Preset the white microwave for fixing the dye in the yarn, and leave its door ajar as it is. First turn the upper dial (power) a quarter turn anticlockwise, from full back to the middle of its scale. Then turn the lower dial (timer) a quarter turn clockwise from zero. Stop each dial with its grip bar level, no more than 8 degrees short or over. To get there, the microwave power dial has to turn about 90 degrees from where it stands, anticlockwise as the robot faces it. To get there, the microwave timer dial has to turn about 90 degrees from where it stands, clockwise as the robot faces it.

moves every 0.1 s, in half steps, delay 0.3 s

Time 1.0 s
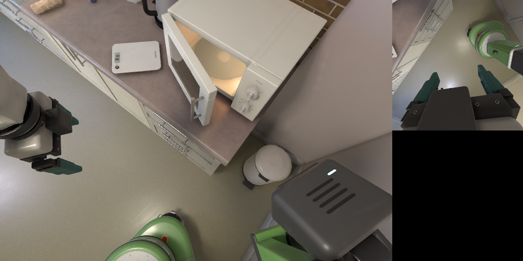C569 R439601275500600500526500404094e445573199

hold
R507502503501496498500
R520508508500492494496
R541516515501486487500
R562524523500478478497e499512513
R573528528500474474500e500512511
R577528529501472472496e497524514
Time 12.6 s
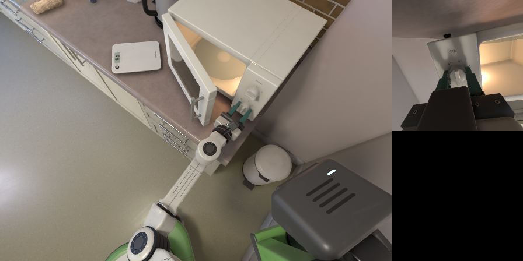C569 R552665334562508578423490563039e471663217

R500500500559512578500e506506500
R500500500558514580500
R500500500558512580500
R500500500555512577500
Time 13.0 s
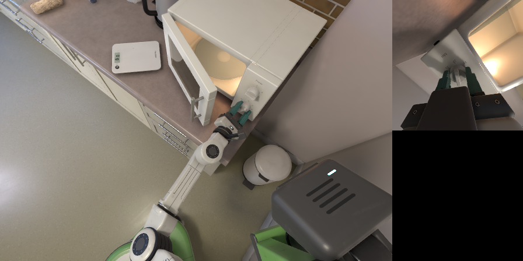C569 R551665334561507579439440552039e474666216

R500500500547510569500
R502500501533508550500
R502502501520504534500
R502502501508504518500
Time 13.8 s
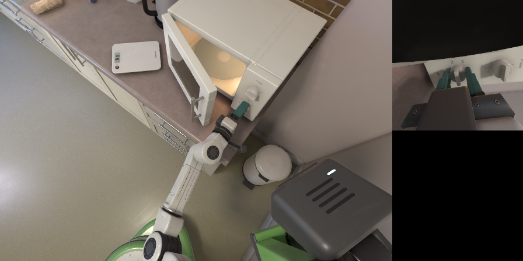C569 R551664334562507578504400505039e480672214

hold
hold
hold
hold
R497500501497500501500
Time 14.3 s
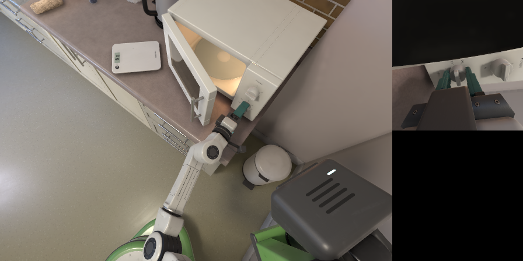C569 R551664334562507578505400505040e480672214

R498500499
hold
R499500497
R491500490
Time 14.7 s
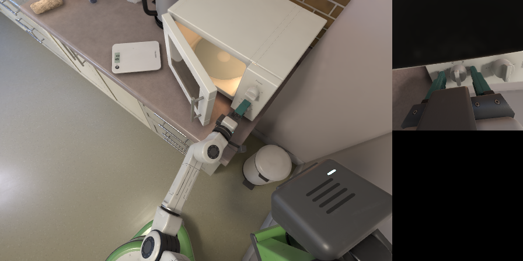C569 R551665334562509578505400507061e478671215

R483498478
R471496460e479502457
R462494445e475504440
R457492437e474504431
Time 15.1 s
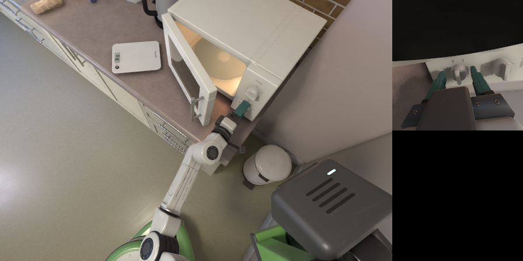C569 R550665331562509578506400507061e477671213

R459490436e477504430
R464486440e481500436
R471486449e486500445
R480490464e490500461
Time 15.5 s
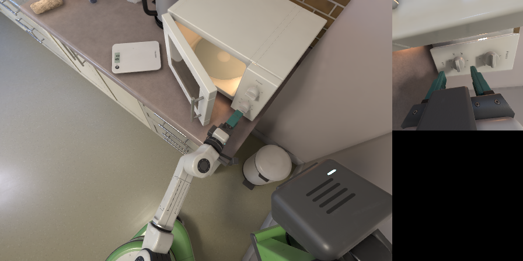C569 R541663319562509578506400507061e471671199

R488494478e495500476
R494496489
hold
hold
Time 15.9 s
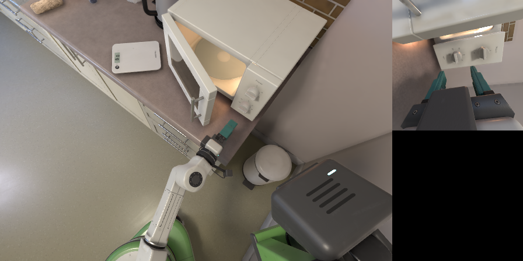C569 R536661311562509578506400507061e469671190

hold
hold
hold
hold
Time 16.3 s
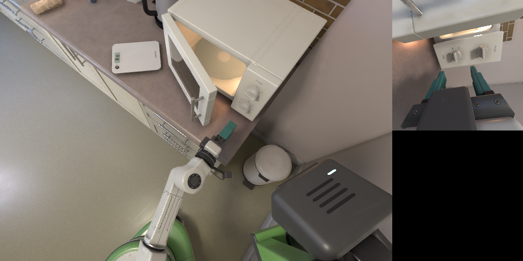C569 R536661311562509578506400507061e469671190

hold
hold
hold
hold
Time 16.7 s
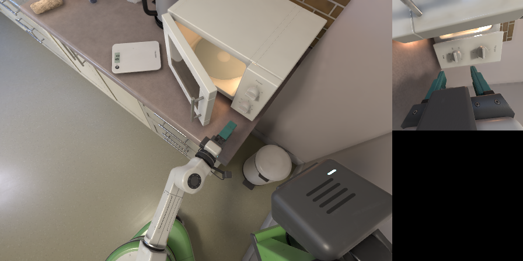C569 R536661311562509578506400507061e469671190

hold
hold
hold
hold
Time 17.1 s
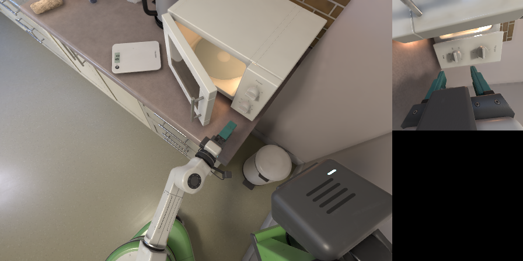C569 R536661311562509578506400507061e469671190

done
